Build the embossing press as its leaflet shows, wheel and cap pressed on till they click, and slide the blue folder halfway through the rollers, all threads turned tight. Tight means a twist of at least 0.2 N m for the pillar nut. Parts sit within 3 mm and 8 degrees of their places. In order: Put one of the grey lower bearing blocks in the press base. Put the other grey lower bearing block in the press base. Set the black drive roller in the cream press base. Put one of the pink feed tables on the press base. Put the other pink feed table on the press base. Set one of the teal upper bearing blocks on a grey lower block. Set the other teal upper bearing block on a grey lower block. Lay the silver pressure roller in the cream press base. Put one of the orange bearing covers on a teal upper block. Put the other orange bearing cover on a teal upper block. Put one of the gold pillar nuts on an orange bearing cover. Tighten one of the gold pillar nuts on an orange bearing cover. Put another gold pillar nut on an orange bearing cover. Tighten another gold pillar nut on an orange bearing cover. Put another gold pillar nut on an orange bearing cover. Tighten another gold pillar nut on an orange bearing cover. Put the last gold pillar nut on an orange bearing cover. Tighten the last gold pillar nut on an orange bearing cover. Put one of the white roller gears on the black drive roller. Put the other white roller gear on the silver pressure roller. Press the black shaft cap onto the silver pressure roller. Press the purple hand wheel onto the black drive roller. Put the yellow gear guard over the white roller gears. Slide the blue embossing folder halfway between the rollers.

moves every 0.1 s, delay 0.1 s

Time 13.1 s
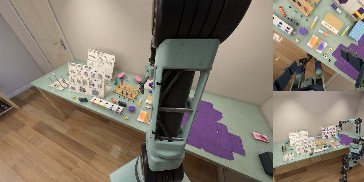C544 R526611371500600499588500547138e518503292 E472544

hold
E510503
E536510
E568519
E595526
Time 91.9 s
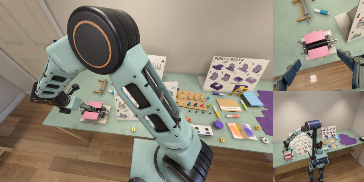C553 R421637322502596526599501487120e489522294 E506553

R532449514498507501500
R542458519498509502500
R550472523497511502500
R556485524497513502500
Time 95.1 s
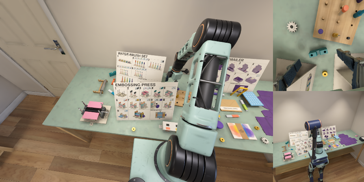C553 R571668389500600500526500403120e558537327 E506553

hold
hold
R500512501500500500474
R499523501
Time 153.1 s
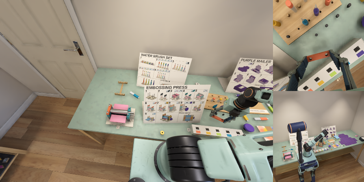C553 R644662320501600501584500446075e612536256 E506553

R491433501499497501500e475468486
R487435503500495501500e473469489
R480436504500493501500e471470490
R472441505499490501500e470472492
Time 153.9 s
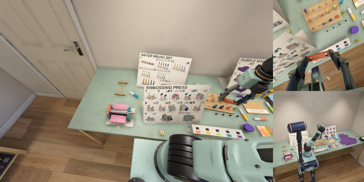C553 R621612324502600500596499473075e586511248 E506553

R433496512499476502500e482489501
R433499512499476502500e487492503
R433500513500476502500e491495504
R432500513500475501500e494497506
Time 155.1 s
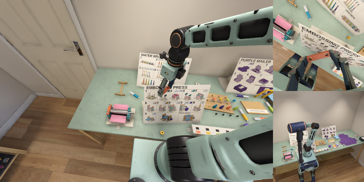C553 R537611336502600500570499571075e571504264 E506553

R432500491500475502500
R434502487500476501500e483500527
R442510486500478501500
R447518487500481502500
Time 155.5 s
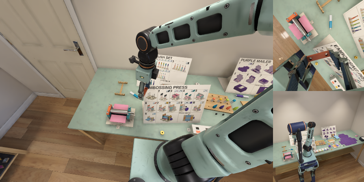C553 R509611332501600500539499592075e563503275 E506553

R457531489500485502500e486510540
R467545491500488501500e489517551
R477553494500491502500e481517546
R487553497500495502500e479515536
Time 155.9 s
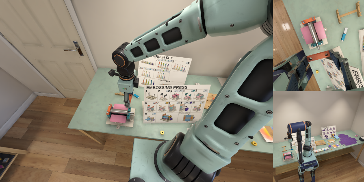C553 R490624327501600500516500599075e554507293 E506553

R495546498e482515529
R499534499e488512521
R500519500e493507511
hold
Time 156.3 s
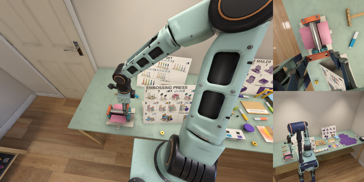C553 R486644326500600500512500599075e547514306 E506553

hold
hold
hold
R501501500
R503502501500499499500
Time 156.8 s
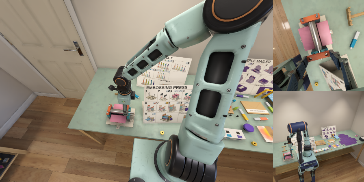C553 R486646327499600500512500599075e546514307 E506553

R504503502
R504504502
R504504502
R502504501
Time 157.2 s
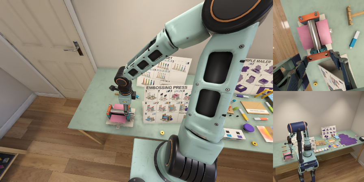C553 R488647327500600500511500599075e547515308 E506553

R500505500
R499506500
R500506500
R500505500
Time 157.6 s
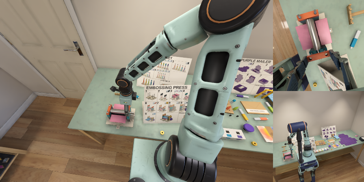C553 R488649327500600500511500599075e546516309 E506553

R500505500
R500505500
R500505500
hold
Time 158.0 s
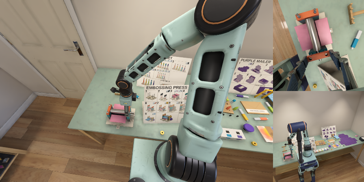C553 R488652328500600500511500599075e545517311 E506553

hold
hold
R501507500
R501513500
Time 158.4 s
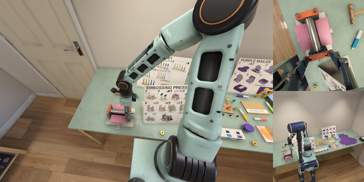C553 R488652328500600500511500599075e545517311 E506553

R501514499
R501511499
R501510499
hold
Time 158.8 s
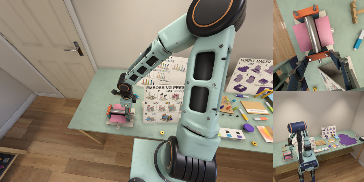C553 R488658327500600500511500599075e542520315 E506553

hold
R501500500499500500510
hold
hold
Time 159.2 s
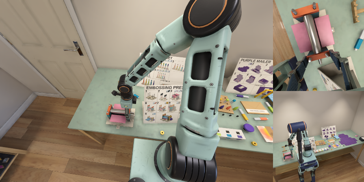C553 R488659327500600500511500599079e542520315 E506553

hold
hold
hold
R500488500
R500474500
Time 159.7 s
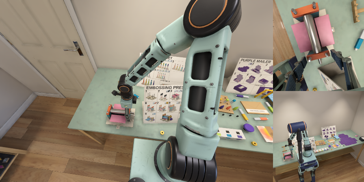C553 R488659327500600500511500599086e542520315 E506553

R501458501501499500500e518482474
R501446504500497500500
R503439510499492500500
R505438518499486500500
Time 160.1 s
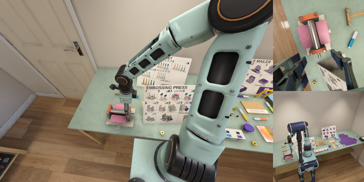C553 R488641328500600501509499600086e549512304 E506553

R509445529500478499500e527501490
R512455538500471499500e528512508
R514469543499468499500
R515482545499466499500
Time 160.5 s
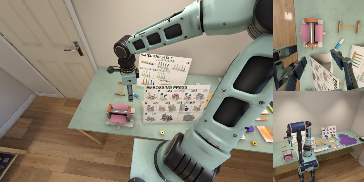C553 R492617340500600501478499598086e561511298 E506553

R514492546500465500500
R514499546500465500500
R515507545501466499500
R515515546501466499500
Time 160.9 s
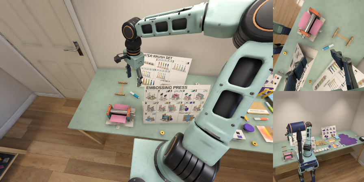C553 R498612359500600500432500574086e568523310 E506553

R514528543501468500500e507538531
R513541541501469500500e506541530
R511554533501475500500e503540527
R507561524501482499500e502538522
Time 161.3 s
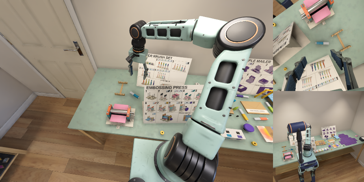C553 R504623378500600499405500532086e571539324 E506553

R504562514502490500500e501534518
R503558507502495500500e501529514
R501546502
R500531500
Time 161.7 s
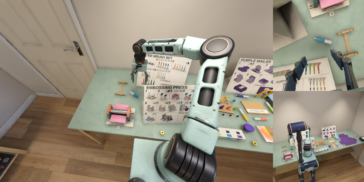C553 R506649386500600500401500514086e572555332 E506553

R500516499
hold
hold
hold
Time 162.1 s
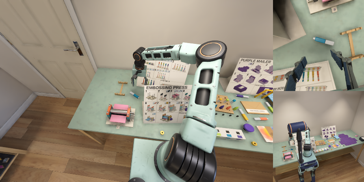C553 R506658386500600501401500514086e571558334 E506553

B500499500
B500498500
B500495500
B500491500
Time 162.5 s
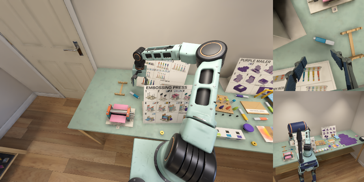C553 R506658386500600501401500514086e571558334 E506553

B500487500
B500484500
B500480500
B500477499
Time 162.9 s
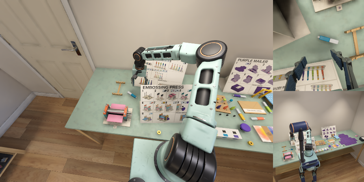C553 R506658386500600501401500514086e571558334 E506553

B500474499
B500472500
B500469500
B500468499
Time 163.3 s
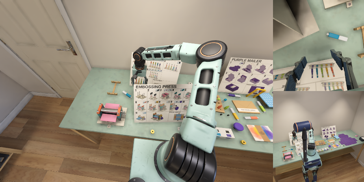C553 R506658386500600501401500514086e570558334 E506553

B500466499
B500464500
B500463500
B499462499
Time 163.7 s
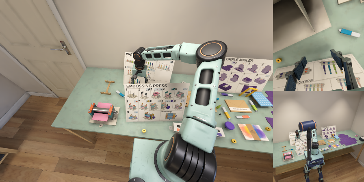C553 R506658386500600501401500514086e572558334 E506553

B499461499
B500461500
B500462500
B500464499
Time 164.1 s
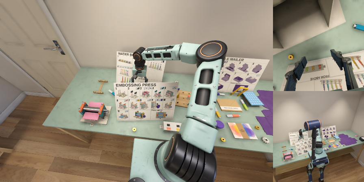C553 R506658386500600501401500514086e569558334 E506553

B500464499
B500465500
B500467500
B500470500
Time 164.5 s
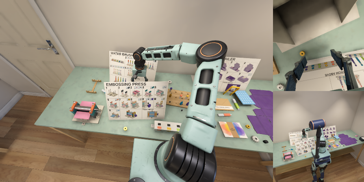C553 R506658386500600501401500514086e569558334 E506553

B500472499
B500475499
B500477500
B500480500
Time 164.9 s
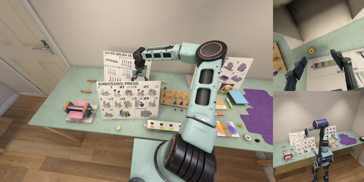C553 R506658386500600501401500514086e570558334 E506553

B500484500
B500488500
B500491500
B500495500
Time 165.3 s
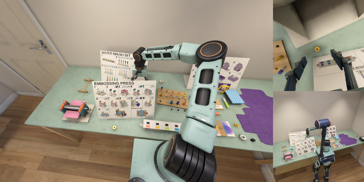C553 R506658386500600501401500514086e571558334 E506553

hold
hold
hold
hold
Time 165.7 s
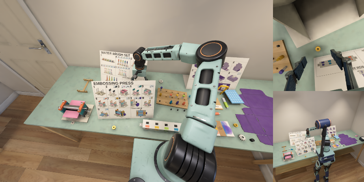C553 R506658386500600501401500514086e572558334 E506553

R501507500
R501516500
R500526500499499500500
R500532499
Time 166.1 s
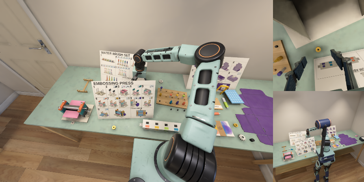C553 R507664386500600500401500514086e571561335 E506553

R500528499
R501519500e502513503
R500509500e503508501
Re501502500
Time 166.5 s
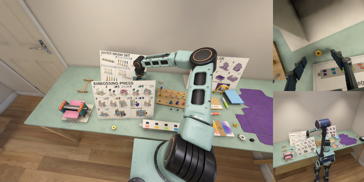C553 R507673385500600500401500513086e570566337 E506553

R500500500
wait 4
R499500500
hold
hold
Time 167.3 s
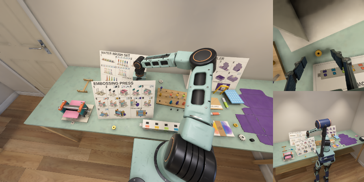C553 R507673385500600500401500513086e570567337 E506553

hold
R500500500500500501460
R500500500500500501460
R500500500500500500460
R500500500500500500468
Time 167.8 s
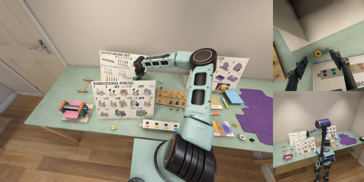C553 R506673385500600500401500513067e571567337 E506553

hold
hold
R500501500500503500500
R500503500500508500500
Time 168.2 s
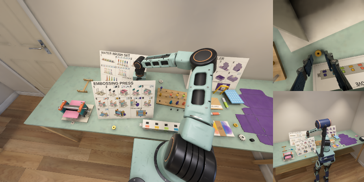C553 R506673385500600500401500513041e571567337 E506553

R501507501500513500500
R501511501500517500500
R500515500500515500500
R500516499500508500500
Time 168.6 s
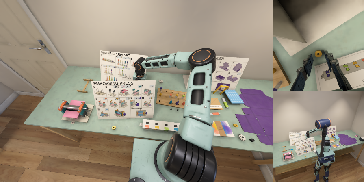C553 R507676386500600500405500531041e570567337 E506553

R500513499
R500506500
hold
hold
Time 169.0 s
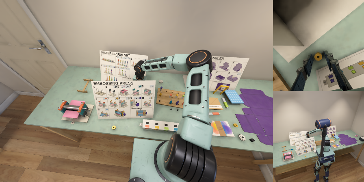C553 R507682385499600500408500538041e569570338 E506553

R500500500501500500475
hold
hold
hold
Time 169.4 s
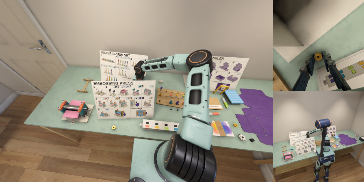C553 R507682386499600501408499538024e569569338 E506553

hold
hold
R500498500
R500488500500500500490e503496498
R500475500e504489496
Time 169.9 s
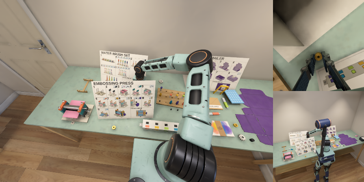C553 R507681385499600501408499538024e569569338 E506553

R500459500e505478492
R499447499e503471490
R497438498499499500500e502468488
R494435498e499468487
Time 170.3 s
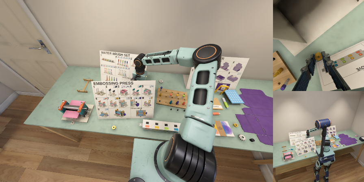C553 R507665385499600501408499538024e571560335 E506553

R491434496499498500500e496469487
R487435494499498500500e493471488
R481437492499497500500e488473490
R473441489500495499500e483476493
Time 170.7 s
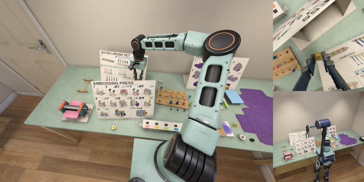C553 R503636383499600501407499536024e570546329 E506553

R462448484500492499500
R453460479499491500500
R446476476499490500500
R441489474500488500500e463499508
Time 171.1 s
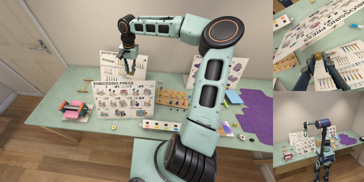C553 R488614377500600500403500526024e561537327 E506553

R439497473500488500500e460503509
R438500472500488500500e457505508
R439501472500488501500e455505506
R439501472500488501500e453507504
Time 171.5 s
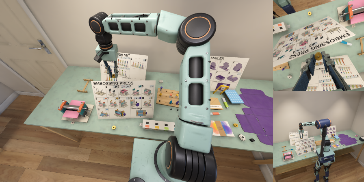C553 R461610365501600500400501508024e542537330 E506553

R438500473501488501500e450509502
R439501473501488501500e449511498
R440506472500488501500e447514495
R442512474501489501500e448517493
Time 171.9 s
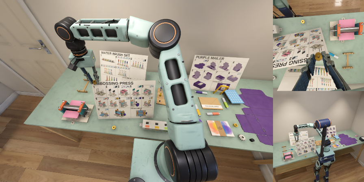C553 R434611352501600500401501489024e520542331 E506553

R447525477501490501500
R454539480501491501500
R469549487500494501500
R483552493500496501500
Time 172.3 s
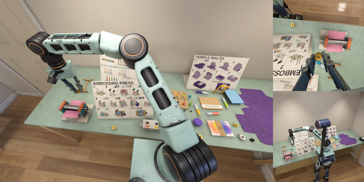C553 R411622341501600501403501474024e498551328 E506553

R493543498e495522507
R498529500
R501515501
hold
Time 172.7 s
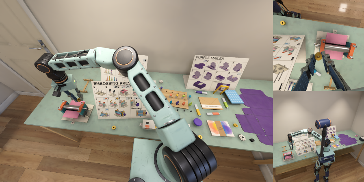C553 R406640339500600500404501471024e493561329 E506553

hold
hold
hold
B500504500
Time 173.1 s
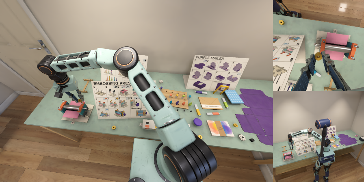C553 R406641340500600501404500471024e493561329 E506553

B500510500
B500516500
B500522500
B500527500
